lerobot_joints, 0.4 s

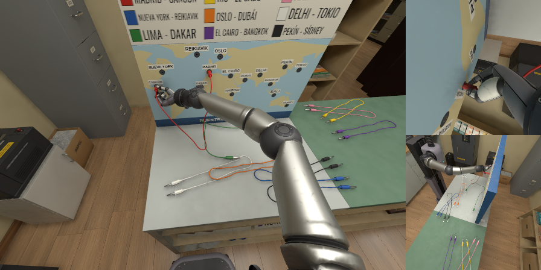R joints 92 17 81 60 -25 -16 141, 703 116 234, 69 64 33, -4 50 -87, 0, tips 8 32 103, 13 53 106, 6 38 53, -8 36 47. Torso joints 769. Base. Head -6 49. Camera 125 -7 589, 66 -7 -75, -10 -99 0
{"j1.pos": 91.6, "j2.pos": 17.1, "j3.pos": 80.8, "j4.pos": 60.3, "j5.pos": -25.0, "j6.pos": -16.2, "j7.pos": 140.8, "grip.pos": 1, "thumb_x.pos": 7.8, "thumb_y.pos": 32.4, "thumb_z.pos": 102.8, "index_x.pos": 12.9, "index_y.pos": 52.8, "index_z.pos": 105.7, "middle_x.pos": 5.5, "middle_y.pos": 38.0, "middle_z.pos": 52.6, "ring_x.pos": -8.5, "ring_y.pos": 35.9, "ring_z.pos": 47.1, "t1.pos": 768.9, "forward.pos": 0.0, "left.pos": 0.0, "turn_left.pos": 0.0, "pan.pos": -5.7, "tilt.pos": 48.7}

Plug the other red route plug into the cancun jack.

{"j1.pos": 92.7, "j2.pos": 18.3, "j3.pos": 79.2, "j4.pos": 63.8, "j5.pos": -24.8, "j6.pos": -12.7, "j7.pos": 141.8, "grip.pos": 0, "thumb_x.pos": 15.6, "thumb_y.pos": 55.2, "thumb_z.pos": 91.9, "index_x.pos": 18.0, "index_y.pos": 24.4, "index_z.pos": 92.0, "middle_x.pos": 5.5, "middle_y.pos": 38.1, "middle_z.pos": 53.0, "ring_x.pos": -8.4, "ring_y.pos": 35.1, "ring_z.pos": 47.7, "t1.pos": 769.1, "forward.pos": 0.2, "left.pos": 0.0, "turn_left.pos": 0.0, "pan.pos": -5.7, "tilt.pos": 48.7}
